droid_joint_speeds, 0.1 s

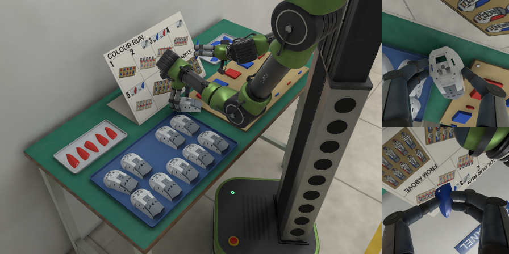R joints -41 -43 134 -57 -97 25, 348 -266 194, 93 -31 -22, 38 72 59, 17, tips 0 -18 129, 12 17 130, -12 17 130. L joints -42 15 80 36 -86 109, 400 -146 27, -3 8 -100, -42 -90 -6, 61, tips 0 40 145, 12 -39 147, -12 -38 146. Torso joints 680. Base. Camera 292 1016 1050, 4 -71 -70, -100 -6 0

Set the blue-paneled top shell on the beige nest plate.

[0.00, 0.00, 0.00, 0.00, 0.00, 0.00, 0.88, 0.000, 0.000, 0.000, 0.000, 0.000, 0.000, 0.000, 0.000, 0.000, 0.00, 0.00, 0.00, 0.00, 0.00, 0.00, 0.65, 0.000, -0.054, 0.000, 0.000, 0.000, 0.000, 0.000, 0.000, 0.000, 0.000, 0.000, 0.000, 0.00]
